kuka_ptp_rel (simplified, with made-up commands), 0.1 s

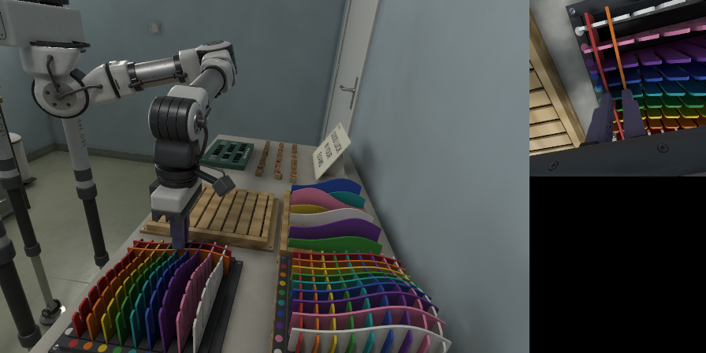R joints -28 105 94 120 79 80 -91, 598 -223 52, 0 0 -100, 1 -100 0, 12. Torso joints 566. Base. Camera 768 -636 397, -6 90 -43, 99 11 10

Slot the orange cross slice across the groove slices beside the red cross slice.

PTP_REL {A1 -1.18, A2 0.54, A3 -1.11, A4 -1.00, A5 -1.15, A6 0.92, A7 2.01}
